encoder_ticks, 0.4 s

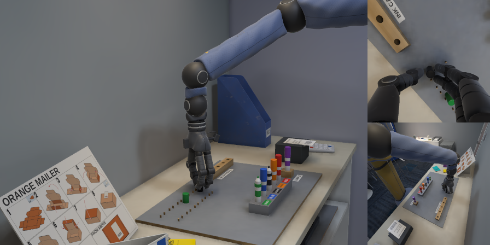R joints 88 42 -114 84 -64 4 7, 822 -345 43, -3 5 -100, -58 81 6, 23, tips 0 -23 176, 15 23 178, -15 22 178. Torso joints 871. Base. Camera 586 1161 603, 18 -96 -23, -98 -18 -3
3050,2522,752,3000,1318,2095,2127,23,0,-23,176,15,23,178,-15,22,178,871,0,0,2048

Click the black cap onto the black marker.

3049,2522,752,3000,1320,2093,2127,11,0,-16,176,15,16,178,-15,16,178,872,0,0,2048
